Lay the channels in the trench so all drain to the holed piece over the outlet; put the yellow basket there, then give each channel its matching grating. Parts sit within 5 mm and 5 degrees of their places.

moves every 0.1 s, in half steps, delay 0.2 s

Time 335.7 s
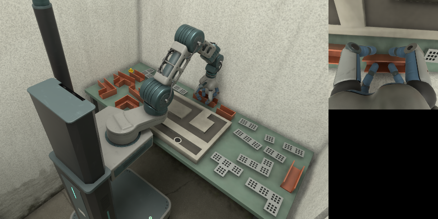C541 R574699509500600500488500599066t500458657i540500657m500542657r460500657e530591468

R398474504500502500500m500499500
R386492505498504501500
R383498504m500499500
R393500505498502501500
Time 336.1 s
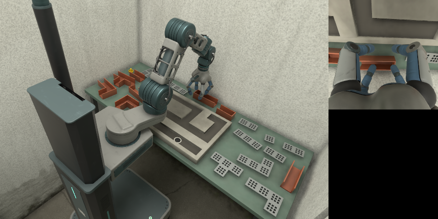C541 R557690510501600501490499600070t500456658i543500658m500545658r456500658e516583464

R410502504498502501500
R440508503500502500500
R468512502501502502500
R488508500
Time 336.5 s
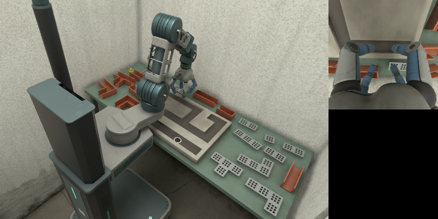C541 R536690511501600500492500600070t500456658i543500658m500544658r456500658e506580462

hold
hold
hold
hold
Rt500491500i510500500m500509500r490500500
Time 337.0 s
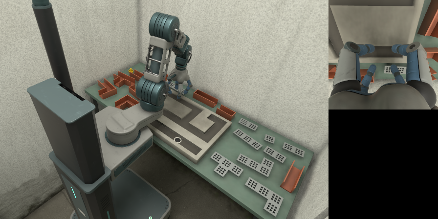C541 R533692511500600500493500600070t500456658i543500658m500544658r456500658e506580463

R498500504
R484500515
R469500530
R446500549t500499500
R431500566
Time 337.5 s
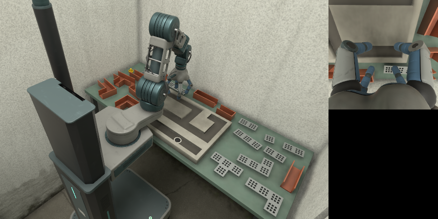C541 R531692513500600500493500600086t500447658i552500658m500552658r447500658e505580465

R420500576
R417500578
R415500579500500500500
R415500579
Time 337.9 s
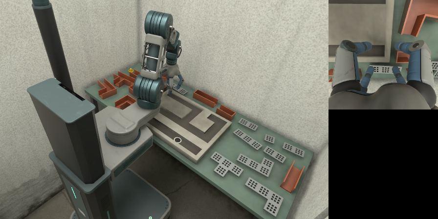C541 R516692527500600500493500600087t500447658i553500658m500553658r447500658e498582475

R415500579
R417500578
R417500578
R417500578
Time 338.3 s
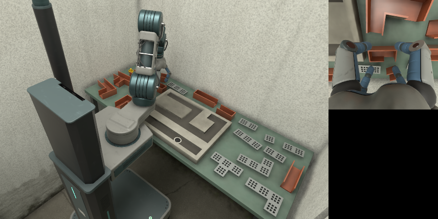C541 R498692544500600499493501600087t500447658i553500658m500553658r447500658e489586487

R417500578
R419500577
R426504570
R438506559
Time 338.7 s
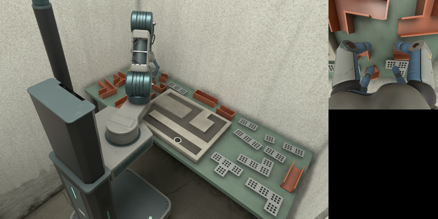C541 R481692560500600499493501600087t500447658i553500658m500553658r447500658e479592499

R460512538
R480518520
R493514507
hold
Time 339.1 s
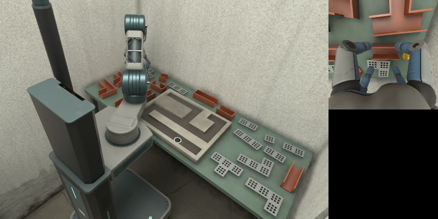C541 R469694571500600499493501600087t500447658i553500658m500553658r447500658e473598507

hold
hold
R502500499500502500500
hold
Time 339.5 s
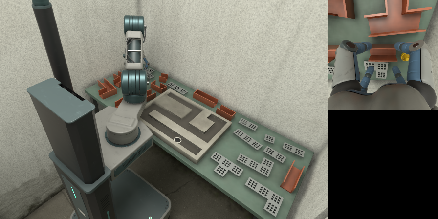C541 R469695572500600500493500600087t500447658i553500658m500553658r447500658e473598507

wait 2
R500502500
R500506500
R502518499
R502528499
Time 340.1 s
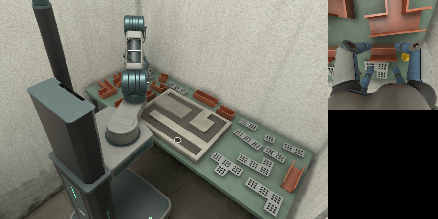C541 R469696571500600500494500600087t500447658i553500658m500553658r447500658e473598507

R500530500
R499528498
R499518498
R500508500t500505500i495500500m500495500r505500500
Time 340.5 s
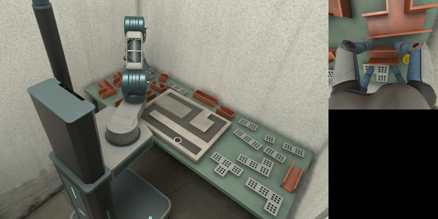C541 R469701572500600500494500600087t500447658i553500658m500553658r447500658e473601509

hold
Rt500505500i495500500m500495500r505500500
Rt500505500i495500500m500494500r505500500
Rt500501500i499500500m500498500r501500500
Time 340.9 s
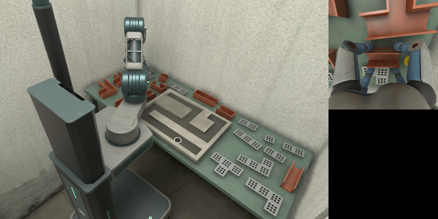C541 R469703571500600500494500600079t500451658i549500658m500549658r450500658e473601509

Rt500507498i490500498m500490498r510500498
Rt500514496i479500494m500479494r521500494
Rt500521493i469500489m500469489r531500489
R502498499t500518495i472500491m500472490r528500491
R502488499t500515496i476500492m500476492r524500492
R502472496t500513497i479500494m500479493r521500494
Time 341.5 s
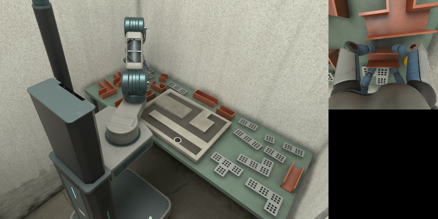C541 R469703571500600500494500600067t500457656i543500657m500543657r457500657e473601509

R509450480t500511498i481500495m500481495r519500495
R519436459i482500495m500482495r518500495
R533450433t500510498i483500496m500483496r517500496
R543474412t500509498i485500496m500485496r515500496
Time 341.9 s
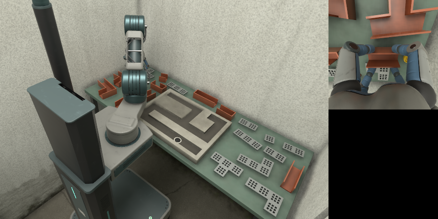C541 R471694567500600500494500600068t500457657i544500657m500543657r456500657e474595503

R549490399t500508498i486500496m500486496r513500496
R551496395498500501500t500507499i488500497m500487497r512500497
R552498392m500488497
R553500394
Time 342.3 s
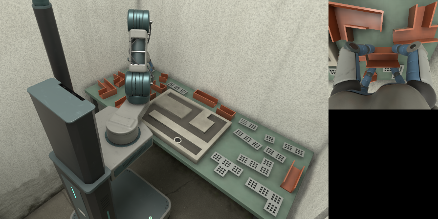C541 R481690547500600501494499600068t500457657i544500657m500544657r456500657e481585487

R550500393t500507498i489500497m500489497r511500497
R551500395t500506499i490500498r510500498
R551498395m500490498
R551498395
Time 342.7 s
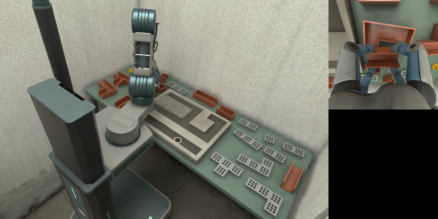C541 R491690525500600501494499600069t500456657i544500657m500544657r456500657e487579469

R547500400e529494412
R546500406t500505499i490500498r509500498e543498412
R545500408i491500498m500491498e559500411
R545498411r508500498e562500412
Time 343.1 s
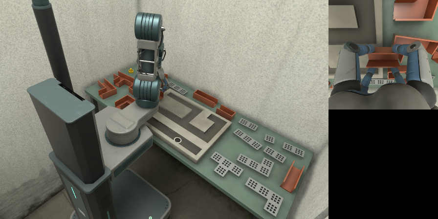C541 R502690503500600500494500600069t500456657i544500657m500544657r456500657e494577449

R541498413e552500416
R537498418e537500421
R531502430e523500437
R521508455e514500467
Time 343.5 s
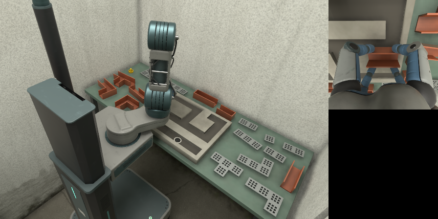C541 R511690485500600500494500600069t500456657i544500657m500544657r456500657e505577431

R510512479
hold
hold
hold
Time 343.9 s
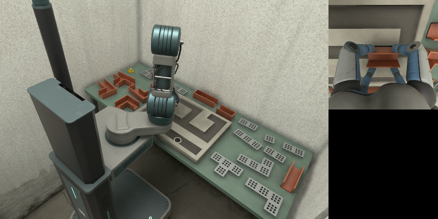C541 R513692479500600500494500600069t500456657i544500657m500544657r456500657e507577427

hold
R500500500
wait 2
R500502500
R503506501
R503512501
R500518500
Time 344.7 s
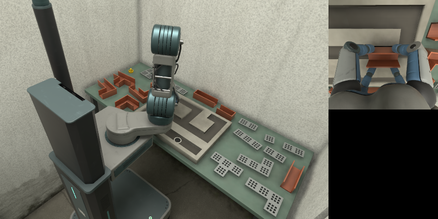C541 R513693479500600500494500600069t500456657i544500657m500544657r456500657e507577428

R498522501
R499520498
R502514499e507506507
R500506500e506506501
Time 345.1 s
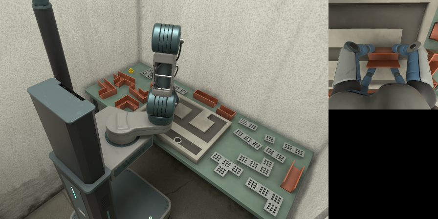C541 R514697479500600500494500600069t500456657i544500657m500544657r456500657e507578432

Re503502501
hold
hold
hold
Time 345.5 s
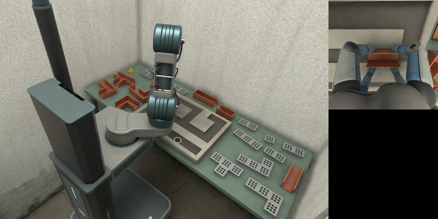C541 R514698479500600499494501600069t500456657i544500657m500544657r456500657e508578432

R502502499t500504499i493500499m500493499r507500499
Rt500501500i498500500m500498500r502500500
Rt500499500i501500500m500501500r499500500
Rt500497500i503500500m500503500r497500500
Rt500495500i505500500m500505500r495500500
Rt500493500i507500500m500507500r493500500
hold
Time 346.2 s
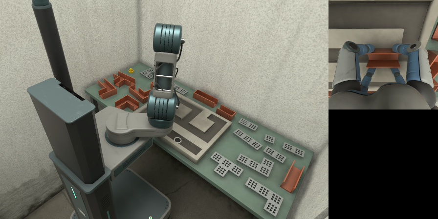C541 R514698479500600500494500600074t500454657i547500657m500546658r453500657e508578432

Rt500497500i503500500m500503500r497500500
R498498501
R498486501
R498474501
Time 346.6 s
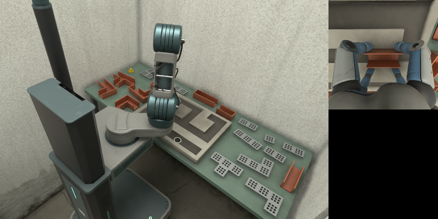C541 R514698479500600500494500600085t500448657i552500657m500552657r448500657e508578432

R496464505
R489462512500502500500t500499500i501500500m500502500r499500500
R471474533500506500500e498502504
R453490552500506500500e497508535
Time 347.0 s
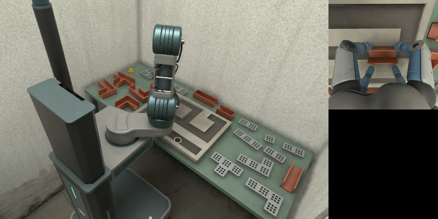C541 R513691480500600500495500600086t500448657i552500657m500552657r448500657e507577427

R438500569500506500500
R428502580500508500500
R424500585500508500500
R425500582501506502500
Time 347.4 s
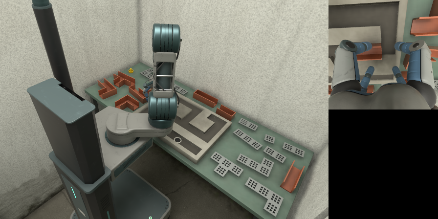C541 R500690493500600500500500600088t500447657i553500657m500553657r447500657e505579438

R433508573501506502500
R444518560503506501500
R462524541502506499500
R481522522500504500500
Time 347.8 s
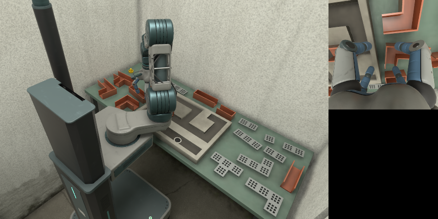C541 R486692509500600500505500600088t500447657i553500657m500553657r447500657e499582454

R494514509501502502500
hold
hold
hold
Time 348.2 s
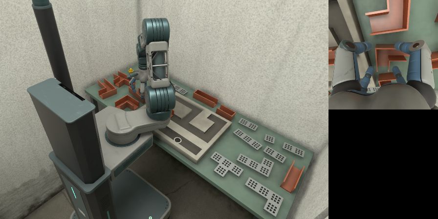C541 R483695512500600500507500600088t500447657i553500657m500553657r447500657e498583459

hold
R502502499
R501508497
R501518497
R500528500
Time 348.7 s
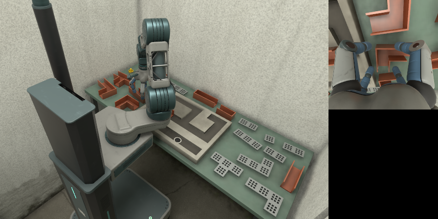C541 R484696512500600500507500600088t500447657i553500657m500553657r447500657e498583459

R500530500
R500528500
R500518500
R500508500t500506500i495500500m500494500r506500500
